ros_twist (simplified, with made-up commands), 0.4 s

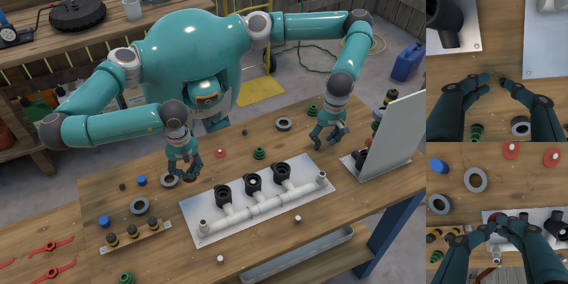R 422 -167 966, 1 0 -100, 0 100 0, 0, tips 0 -9 145, 12 7 146, -12 7 146. L 438 300 898, -1 -1 -100, -12 -99 2, 24, tips 0 21 146, 12 -20 146, -12 -20 147. Base. Camera 1012 -249 1725, -65 19 -73, 37 93 -9

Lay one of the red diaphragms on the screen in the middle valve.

right_twist: {linear: {x: 0.085, y: 0.264, z: -0.002}, angular: {x: 0.00, y: 0.00, z: 0.00}}
right_gripper: {position: 0.000}
right_thumb: {thumb_x: 0.000, thumb_y: 0.000, thumb_z: 0.000}
right_index: {index_x: 0.000, index_y: 0.000, index_z: 0.000}
right_middle: {middle_x: 0.000, middle_y: 0.000, middle_z: 0.000}
left_twist: {linear: {x: 0.000, y: 0.000, z: -0.001}, angular: {x: 0.00, y: 0.00, z: 0.00}}
left_gripper: {position: 0.024}
left_thumb: {thumb_x: 0.000, thumb_y: 0.000, thumb_z: 0.000}
left_index: {index_x: 0.000, index_y: 0.000, index_z: 0.000}
left_middle: {middle_x: 0.000, middle_y: 0.000, middle_z: 0.000}
cmd_vel: {linear: {x: 0.000, y: 0.000}, angular: {z: 0.000}}
